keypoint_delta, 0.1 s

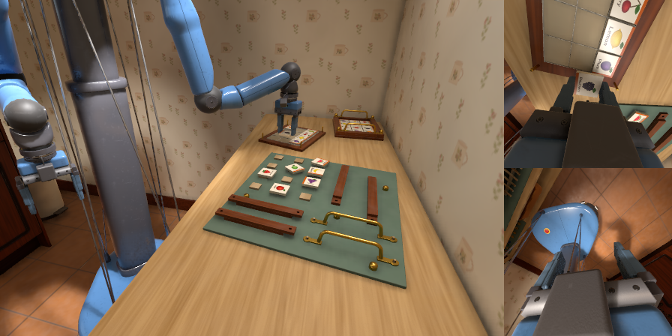R -500 397 606, 0 100 0, -77 0 -63, 94. L 142 365 1074, 0 100 -1, 87 0 -50, 47. Base. Camera 1233, 0 44 90, 100 0 0

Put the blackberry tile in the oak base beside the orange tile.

R500500500 L507501561495500502505500500 B500500500
